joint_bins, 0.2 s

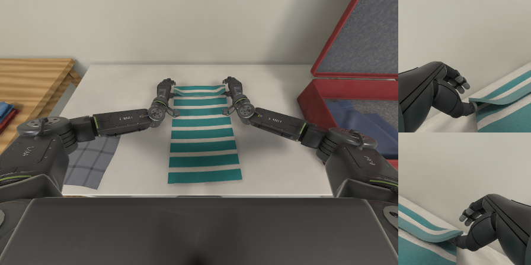R joints 51 41 -82 89 -51 -39 128, 649 -124 805, 73 31 -60, 63 2 78, 27, tips 13 20 105, 18 59 106, 3 59 105, -11 59 102, -23 61 92. L joints 60 41 -96 93 -44 -52 129, 639 123 805, 75 -25 -61, -63 -3 -77, 26, tips 13 -20 105, 18 -59 105, 3 -59 105, -11 -59 102, -23 -61 91. Torso joints 631. Base. Head 0 60. Camera 120 0 1284, 50 0 -87, 0 -100 0

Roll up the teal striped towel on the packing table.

129 131 127 130 129 129 128 86 128 128 128 128 128 128 128 128 128 128 128 128 128 128 128 128 132 128 131 128 129 128 84 128 128 128 128 128 128 128 128 128 128 128 128 128 128 128 128 128 128 128 128 128
